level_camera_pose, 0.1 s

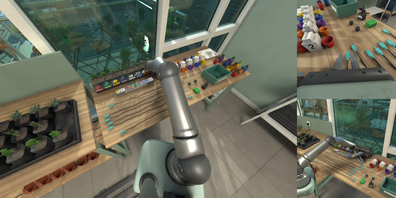R 187 629 661, 81 59 6, 8 0 -100, 24. Base. Head 11 56. Camera 668, 0 83 56, 100 0 0
R547657415581559506508500400024 B500500500 E500500

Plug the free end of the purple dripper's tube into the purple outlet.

R548657415582557506508500400024 E501500
